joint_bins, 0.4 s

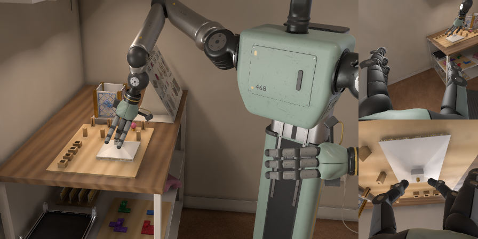R joints 38 116 -67 136 -53 -22 80, 280 -542 902, 20 -26 -94, 84 54 3, 41, tips 0 -31 145, 23 101 130, 0 28 147, -23 103 129. L joints -4 56 15 134 -49 21 136, 441 143 1118, 34 -92 -17, -90 -27 -35, 126, tips 0 76 145, 23 -74 147, 0 -74 147, -23 -74 147. Torso joints 726. Base. Camera 1161 422 1536, -73 -56 -40, -62 79 2

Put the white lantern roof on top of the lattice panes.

125 122 120 124 136 121 124 48 128 134 128 128 128 128 128 122 128 128 128 128 127 128 129 128 128 128 128 255 128 128 128 128 128 128 128 128 128 128 128 128 128 128 128 128
